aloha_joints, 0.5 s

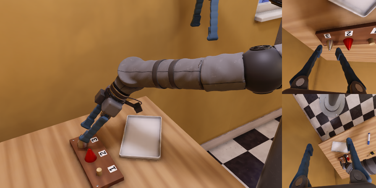R joints 108 37 -82 118 -112 124 -142, 400 -115 333, 0 0 -100, -5 100 0, 124. L joints 83 2 -107 48 -133 56 -134, 804 15 69, 62 -3 -78, 5 100 0, 50. Camera 729 669 612, -13 -83 -54, -99 16 0
[1.444, 0.043, -1.864, 0.831, -2.329, 0.972, -2.339, 0.40, 1.878, 0.644, -1.424, 2.055, -1.946, 2.162, -2.483, 1.00]

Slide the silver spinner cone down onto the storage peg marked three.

[1.564, 0.072, -1.860, 1.048, -2.371, 1.138, -2.267, 0.40, 1.878, 0.643, -1.425, 2.055, -1.947, 2.162, -2.483, 1.00]
